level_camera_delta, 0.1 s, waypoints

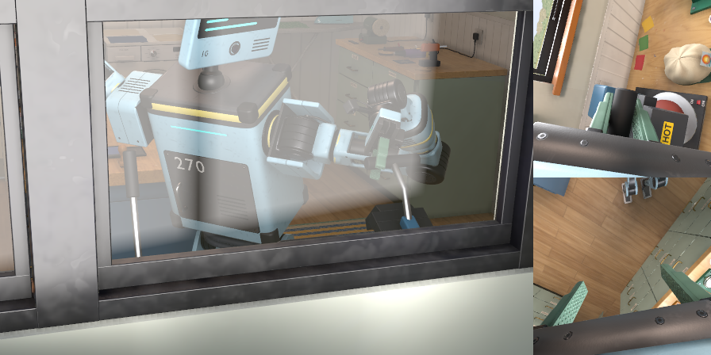R -494 525 2172, 0 100 0, 89 0 -46, 110. L 244 563 1764, -16 55 -82, -19 80 57, 27. Camera 1831, 1 32 95, 100 -2 0

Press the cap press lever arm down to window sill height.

R500500500 L500501499501500501494
